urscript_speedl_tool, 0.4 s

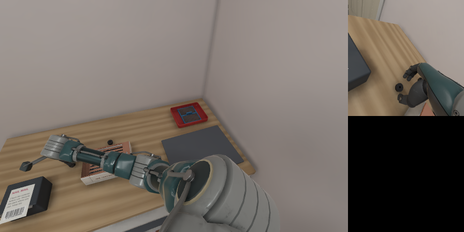R -473 649 383, 1 100 0, -68 1 73, 45, tips 15 17 125, 24 77 125, 6 77 125, -10 40 66, -21 39 60. Base. Head -64 44. Camera 693, 0 69 72, 100 0 0

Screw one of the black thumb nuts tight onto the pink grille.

speedl(in_tool([0.000, 0.000, 0.013, 0.00, 0.01, 0.01]), a=5)
rq_move(136)
set_thumb([0.000, 0.005, -0.001])
set_index([0.000, -0.002, 0.001])
set_middle([0.000, 0.000, 0.000])
set_ring([0.000, 0.000, 0.000])
set_little([0.000, 0.000, 0.000])
set_base([0.000, 0.000, 0.000])
set_head([0.00, 0.00])
